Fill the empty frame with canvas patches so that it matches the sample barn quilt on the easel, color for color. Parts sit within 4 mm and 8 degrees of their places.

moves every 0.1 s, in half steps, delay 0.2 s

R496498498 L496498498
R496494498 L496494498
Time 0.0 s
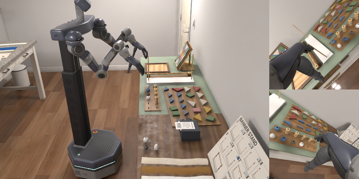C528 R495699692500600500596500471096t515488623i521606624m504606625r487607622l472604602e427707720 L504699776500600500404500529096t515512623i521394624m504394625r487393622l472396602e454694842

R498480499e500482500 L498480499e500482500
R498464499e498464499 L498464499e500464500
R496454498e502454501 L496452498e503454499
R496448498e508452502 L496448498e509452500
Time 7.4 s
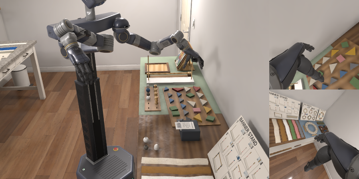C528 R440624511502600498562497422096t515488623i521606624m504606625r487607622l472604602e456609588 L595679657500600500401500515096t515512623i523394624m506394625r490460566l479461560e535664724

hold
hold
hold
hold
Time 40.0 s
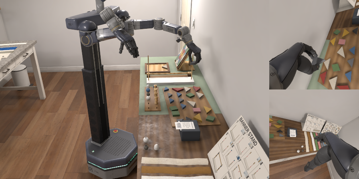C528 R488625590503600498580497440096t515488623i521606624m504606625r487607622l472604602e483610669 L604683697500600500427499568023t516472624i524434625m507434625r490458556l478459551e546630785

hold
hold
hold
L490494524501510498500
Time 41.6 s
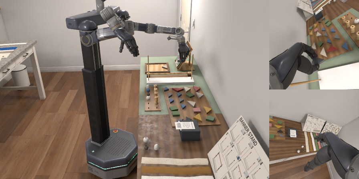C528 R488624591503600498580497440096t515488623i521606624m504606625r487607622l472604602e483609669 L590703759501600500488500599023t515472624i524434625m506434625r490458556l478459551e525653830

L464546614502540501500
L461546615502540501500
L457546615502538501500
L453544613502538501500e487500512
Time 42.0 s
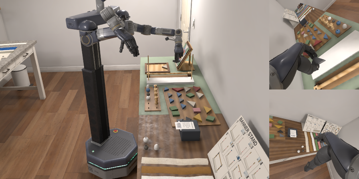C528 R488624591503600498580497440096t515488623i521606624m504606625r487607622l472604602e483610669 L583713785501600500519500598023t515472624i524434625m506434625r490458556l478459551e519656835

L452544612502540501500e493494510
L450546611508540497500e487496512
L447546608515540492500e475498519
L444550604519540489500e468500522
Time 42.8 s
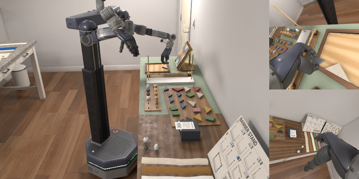C528 R488624592503600498580497440096t515488623i521606624m504606625r487607622l472604602e483610669 L563735832511599511568484571023t515472624i524434625m506434625r490458556l478459551e506658844

hold
hold
hold
hold
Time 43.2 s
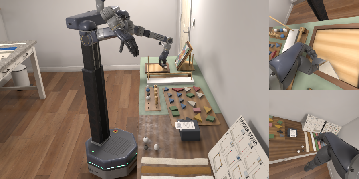C528 R488624591503600498580497440096t515488623i521606624m504606625r487607622l472604602e483610669 L562742835517597516571477567023t515472624i524434625m506434625r490458556l478459551e504659844

hold
L496496500
hold
hold
hold
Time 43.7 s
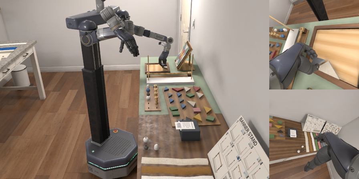C528 R488624592503600498580497440096t515488623i521606624m504606625r487607622l472604602e483610669 L562741835517597516571477567023t515472624i524434625m506434625r490458556l478459551e504659844

L496510500
L495522502
L497530501499500502500
L498532499
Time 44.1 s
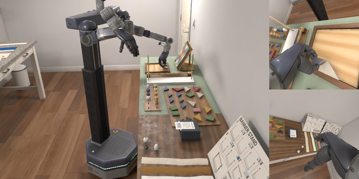C528 R488624591503600498580497440096t515488623i521606624m504606625r487607622l472604602e483610669 L561744836517597516571477567023t515472624i524434625m506434625r490458556l478459551e504660843

L498520499
L500504500
L500498500
hold
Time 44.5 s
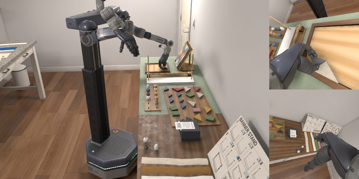C528 R489624591503600498580497440096t515488623i521606624m504606625r487607622l472604602e483610669 L562749836516598515571478567023t515472624i524434625m506434625r490458556l478459551e506662841

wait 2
Lt500492498i499505499m500504499
Lt500497500i500502500m500501500
Lt500501500i500499500m500499500
Lt500502500i500498500m500498500
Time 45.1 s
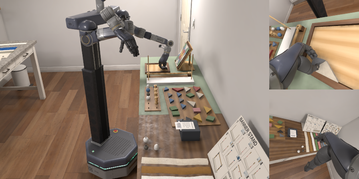C528 R488624592503600498580497440096t515488623i521606624m504606625r487607622l472604602e483610669 L562749836516598515571478567023t515472624i524434625m506434625r490458556l478459551e507662841

Lt500503500i500497500m500497500
Lt500502500
hold
Lt500501500r500501502l500501501
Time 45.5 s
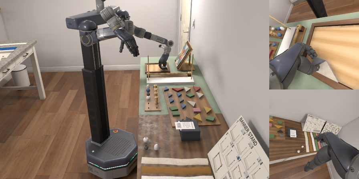C528 R488624591503600498580497440096t515488623i521606624m504606625r487607622l472604602e483610669 L562749836516598515571478567029t515475624i524431625m506431625r490458556l478459551e507662841

Lm500499500r500502506l501502505
Lt500501500r500500505l500501504
Li500499500r500500503l500501503
Lr500500502l500500502
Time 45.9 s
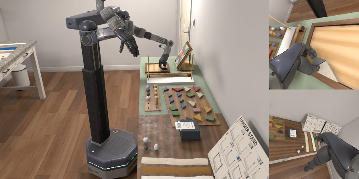C528 R488624591503600498580497440096t515488623i521606624m504606625r487607622l472604602e483610669 L562749836516598515571478567031t515476624i524430625m506430625r490459560l478460554e507662841

Lr500500502
Lr500500502l501500502
L501498503r500500502
L504498506r500500502l501500502
hold
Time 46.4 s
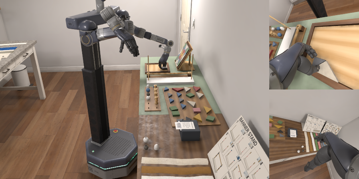C528 R488624591503600498580497440096t515488623i521606624m504606625r487607622l472604602e483610669 L562749836516598515571478567032t515477624i524429625m506429625r490459564l478461558e507662841

Lr500501501
L498498499
Lr500501501
L498494499t500502500i500498500m500498500
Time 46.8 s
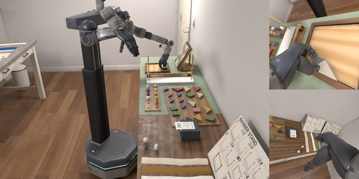C528 R488624591503600498580497440096t515488623i521606624m504606625r487607622l472604602e483610669 L563749837516598515571478567032t515477624i524429625m506429625r490460565l479461559e508662840

L498478499
L497460496500498500500t500502500
L495440479494486504500e491478518
L494428454488474510500e493478514
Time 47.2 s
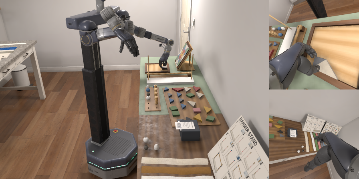C528 R488624591503600498580497440096t515488623i521606624m504606625r487607622l472604602e483610669 L563744836516598515570478568036t515478624i524428625m506427625r490460566l479461559e506661842

L492432424485466512500e491492509
L489442398483462511500e484506505
L489450389484462510500e479516502
L489454386483462507500e479520501
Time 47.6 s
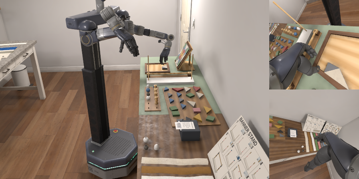C528 R488624592503600498580497440096t515488623i521606624m504606625r487607622l472604602e483610669 L561730820505600507553491584036t515479624i524427625m506427625r490460566l479461559e503659845

L489454385488460505500e477518502
L489452385495460502500e482516500
L492454384498460499500e492512498
L495454383500460500500e505506494
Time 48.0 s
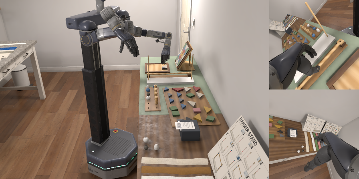C528 R488624591503600498580497440096t515488623i521606624m504606625r487607622l472604602e483610669 L559720794500600500526500597036t515479624i524427625m506427625r490460566l479461559e498662845

L498454382498462499500e519502489
L502456382498462499500e532498485
L506456384498460499500e548492480
L507454385498460499500
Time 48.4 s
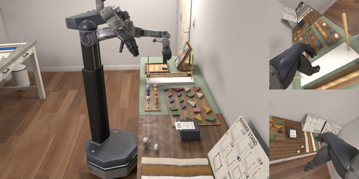C528 R488624591503600498580497440096t515488623i521606624m504606625r487607622l472604602e483610669 L559710768500600501496499600036t515479624i524427625m506427625r490460566l479461559e502662843

L508454383498460499500
L508454383498460499500
L506454384500460500500
L506454384500460500500
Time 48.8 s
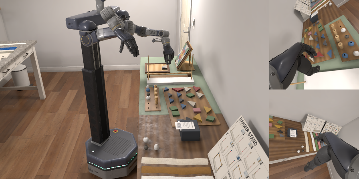C528 R488624591503600498580497440096t515488623i521606624m504606625r487607622l472604602e483610669 L561700742500600500467500594036t515479624i524427625m506427625r490460566l479461559e517659835

L504452383499460497500e586470402
L502454382499460497500e580466388
L499454383498460499500e569466374
L499458383498460499500e555466366
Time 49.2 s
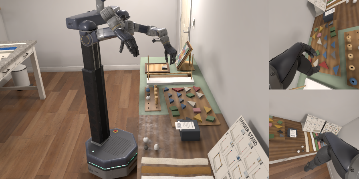C528 R488624591503600498580497440096t515488623i521606624m504606625r487607622l472604602e483610669 L562690716500600501440500580036t515479624i524427625m506427625r490460566l479461559e536652814

L498474382498460499500e539470358
L497496384498460499500e520480355
L498538402500460500500e500504372
L498580425501460498500e485526398
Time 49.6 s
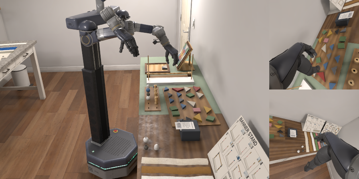C528 R488624591503600498580497440096t515488623i521606624m504606625r487607622l472604602e483610669 L562685689500600500419500558036t515479624i524427625m506427625r490460566l479461559e545646783

L498610456499462497500e477544423
L499622479498462499500e472554445
L500626496498460499500e468556452
L499628502500460500500e463554454
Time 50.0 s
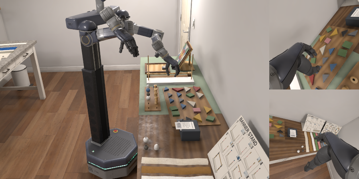C528 R488624591503600498580497440096t515488623i521606624m504606625r487607622l472604602e483610669 L562706677500600500405500531036t515479624i524427625m506427625r490460566l479461559e540654765

L498628504500462500500e458552451
L498624504498464499500e456546450
L498602504498476499500
L499574506
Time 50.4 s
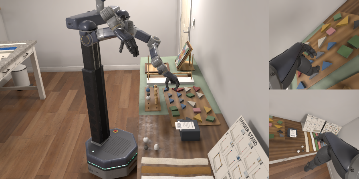C528 R488624591503600498580497440096t515488623i521606624m504606625r487607622l472604602e483610669 L562734676500600500400500502036t515479624i524427625m506427625r490460566l479461559e531665755

L499538506501498498500
hold
L498500504
hold
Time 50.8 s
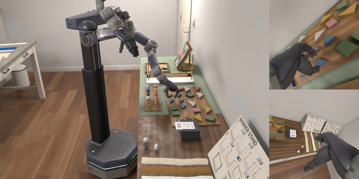C528 R488624591503600498580497440096t515488623i521606624m504606625r487607622l472604602e483609669 L562744677501600500400501498036t515479624i524427625m506427625r490460566l479461559e527669752

hold
hold
L501498503
L503498504
hold
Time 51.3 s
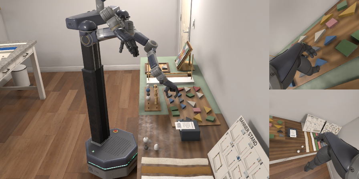C528 R488624591503600498580497440096t515488623i521606624m504606625r487607622l472604602e483609669 L562745677501600500400501498036t515479624i524427625m506427625r490460566l479461559e527669752

hold
hold
L496512503499500502500
L496526503
L496526503499500502500
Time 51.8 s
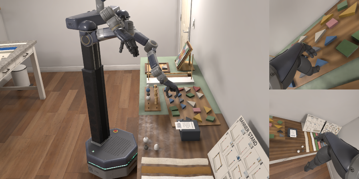C528 R488624591503600498580497440096t515488623i521606624m504606625r487607622l472604602e483609669 L562745677501600500400501498036t515479624i524427625m506427625r490460566l479461559e527669752

L497520501
L499514502
L498508504
L498502504
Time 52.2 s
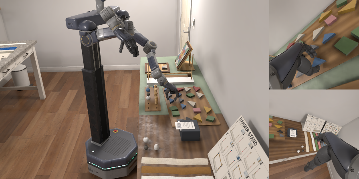C528 R488624591503600498580497440096t515488623i521606624m504606625r487607622l472604602e483610669 L562751677499600500400499498036t515479624i524427625m506427625r490460566l479461559e524671750

hold
hold
Lt500495500i500504500m500505500
Li500505500
Lt500495500i500505500m500505500
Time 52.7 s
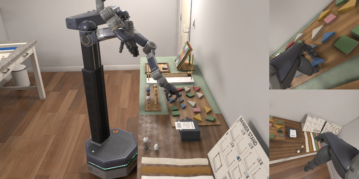C528 R488624591503600498580497440096t515488623i521606624m504606625r487607622l472604602e483610669 L562751677499600500400499498035t515478624i524428625m506428625r490460566l479461559e524671750

Lt500496500i500505500m500505500
Lt500496500i500505500m500505500
Lt500499500i500501500m500501500
Lt501494498i499502499m500502498r500500499
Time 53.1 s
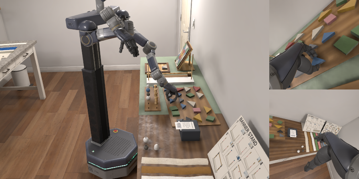C528 R488624591503600498580497440096t515488623i521606624m504606625r487607622l472604602e483610669 L562751677499600500400499498025t515474625i524434626m506434626r490460566l479461559e524671750

Lt501490497i499503499m500504498r500500497l500500498
Lt501488497i499505499m500505498
Lr500500497l501500497
Li499506498m500506498r500500497
Ll501499498
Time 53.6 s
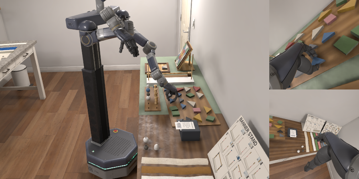C528 R488624591503600498580497440096t515488623i521606624m504606625r487607622l472604602e483610669 L562751677499600500400499498023t515472624i524433626m507434625r490460564l479460557e524671750

Lr500500497l500500498
L499494502
L499478502r500499497l500500498
L498458504500498500500
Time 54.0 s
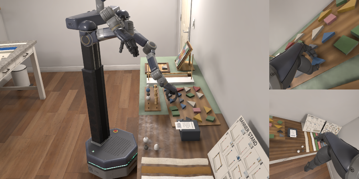C528 R488624591503600498580497440096t515488623i521606624m504606625r487607622l472604602e483610669 L562751677499600500400499498023t515472624i524434625m507434625r490460560l479460555e524671750

L500430504500486500500r500499498l500499498e518474500
L500408504500472500500e519462489
L499390511500464500500e520458488
L496384525500460500500r500499499l500499499e521460495
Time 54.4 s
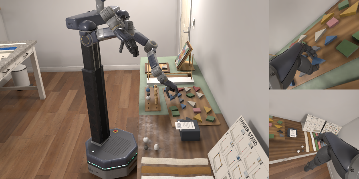C528 R488624591503600498580497440096t515488623i521606624m504606625r487607622l472604602e483609669 L562739677500600500400500491023t515473624i524434625m507434625r490459558l478459552e528666751

L497402559500458500500e525474522
L497430593502458501500e526492549
L499462616502460501500r499499499e523510568
L499488625502460501500e515522580
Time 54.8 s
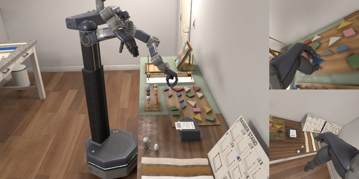C528 R488624591503600498580497440096t515488623i521606624m504606625r487607622l472604602e483609669 L562717686500600499408500461023t515473624i524434625m507434625r490458557l478458551e534661757

L499504630502458501500e505530583
L499510630502458501500e497532584
L497512629501458503500e492528586
L498512627501458503500e499504589
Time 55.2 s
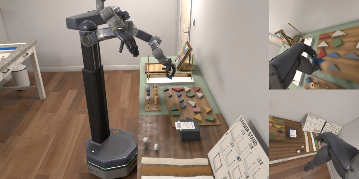C528 R488624591503600498580497440096t515488623i521606624m504606625r487607622l472604602e483609669 L562715713500600499424500435023t515473624i524434625m507434625r489458556l478458551e536667776

L500512628502458501500e505480590
L500510628502458501500e503472591
L500510628502458501500e492478590
L500510628502458501500e479488588
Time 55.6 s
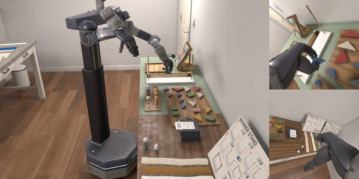C528 R488624591503600498580497440096t515488623i521606624m504606625r487607622l472604602e483609669 L563717741500600499448499415023t515473624i524434625m507434625r489458556l478458551e536665797

L501510626500458500500e478476587
L501510626500458500500e482456583
L500510628502458501500e472466578
L499508625501460503500e457488570
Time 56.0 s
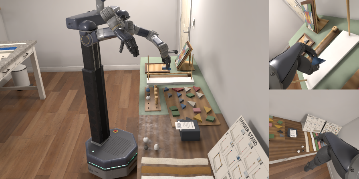C528 R488624591503600498580497440096t515488623i521606624m504606625r487607622l472604602e483610669 L564720769501600499478499403023t515473624i524434625m507434625r489458556l478458551e531659817

L497508624501460503500e449500564
L497508624502460501500e450498558
L497510624501460498500e452496550
L495510623501460498500e454494542
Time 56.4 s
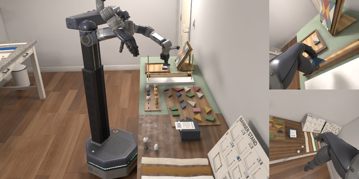C528 R488624591503600498580497440096t515488623i521606624m504606625r487607622l472604602e483610669 L564722797499600499509499400023t515473624i524434625m507434625r489458556l478458551e520657833

L493508624502460501500e458496534
L493508624500460500500e463496528
L491512623493460496500e459498528
L490518621487460491500e455502526
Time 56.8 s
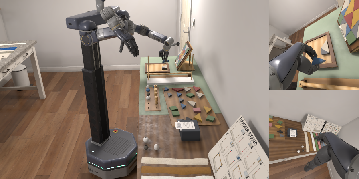C528 R488624591503600498580497440096t515488623i521606624m504606625r487607622l472604602e483610669 L564725825500600499539499408023t515473624i524434625m507434625r489458556l478458551e510656842

L487538613486460488500e461516514
L489556596486464488500e472524502
L491566556487480486500e479534494
L494562517488494487500e478538491
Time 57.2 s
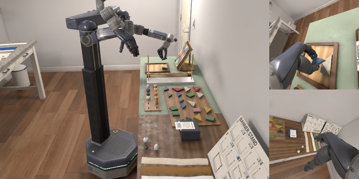C528 R488624592503600498580497440096t515488623i521606624m504606625r487607622l472604602e483610669 L562732851507599490565488425023t515473624i524434625m507434625r489458556l478458551e501659846

L496536498493500492500
hold
L498498499t499489497r500499500
hold
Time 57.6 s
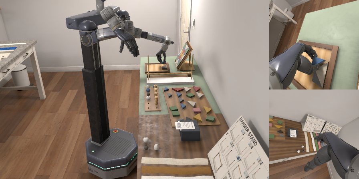C528 R488624591503600498580497440096t515488623i521606624m504606625r487607622l472604602e483610669 L562742856515597483568477431023t515473624i524434625m507434625r489458556l478458551e498664845

L498500499
L498506499501500498500
L499516497501502498500
L497526496t502489498
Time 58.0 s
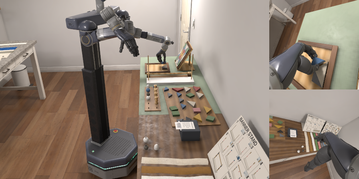C528 R488624592503600498580497440096t515488623i521606624m504606625r487607622l472604602e483610669 L562743856515597483568477430023t514472624i524434625m507434625r490457556l478458551e498664844

L497530496
L497518496
L499504497
hold
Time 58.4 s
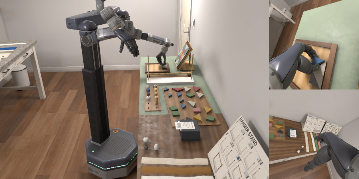C528 R488624591503600498580497440096t515488623i521606624m504606625r487607622l472604602e483610669 L562749855515597483567477430023t514473624i524434625m507434625r490457556l478458551e499667842

L498498499
hold
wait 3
L495498497
hold
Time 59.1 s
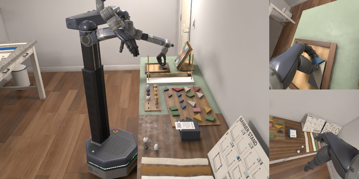C528 R488624591503600498580497440096t515488623i521606624m504606625r487607622l472604602e483610669 L563749855515597483567477430023t514473624i524434625m507434625r490457556l478458551e499667842

hold
hold
Lt501494499i500502500m500503499
Lt501500500i500501500m500501500
Lt500501500i500499500m500498500
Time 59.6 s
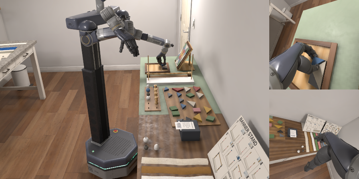C528 R488624591503600498580497440096t515488623i521606624m504606625r487607622l472604602e483610669 L562749855515597483567477430024t515473624i524434625m507434625r490457556l478458551e499667842

Lt500503500i500497500m500497500
Lm500497500
hold
Lr500501502l500501501
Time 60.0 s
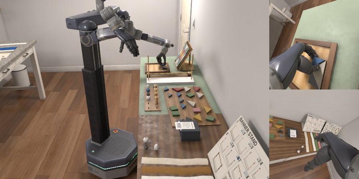C528 R488624591503600498580497440096t515488623i521606624m504606625r487607622l472604602e483610669 L562749855515597483567477430029t515476625i524431625m507431625r490457556l478458551e499667842

Lr500502506l501502505
Lr500501504l500501503
Li499500500r501503504l500501502
Lr500502504l501502503
